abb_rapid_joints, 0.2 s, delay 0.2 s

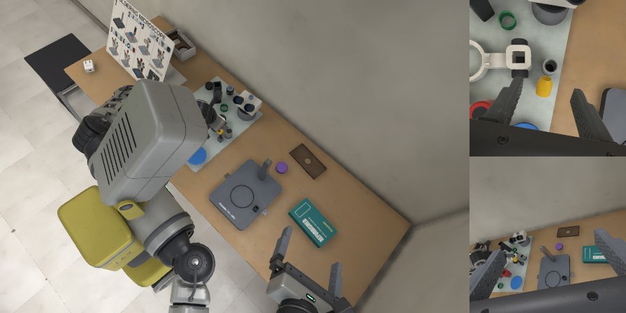R joints 83 135 -31 122 -32 68 1, 237 -363 597, 83 36 -43, 27 -93 -24, 110. L joints 42 40 -53 119 -147 94 62, 462 174 168, 47 4 -88, 8 -100 0, 59. Torso joints 455. Base. Camera 45 -296 1170, 33 28 -90, 75 -65 7
T_ROB_R: MoveAbsJ [83.0,134.5,-30.5,121.7,-31.8,67.6,0.9], vmax, fine, tool0;
T_ROB_R: g_MoveTo 110.0;
T_ROB_L: MoveAbsJ [41.7,40.3,-52.9,118.6,-146.6,94.2,61.5], vmax, fine, tool0;
T_ROB_L: g_MoveTo 59.4;
Set_torso [454.9];
Set_base [0.0,0.0,0.0];

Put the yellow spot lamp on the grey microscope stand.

T_ROB_L: MoveAbsJ [36.6,39.6,-56.3,112.0,-152.7,84.5,60.8], vmax, fine, tool0;
Set_base [-0.2,0.0,0.0];
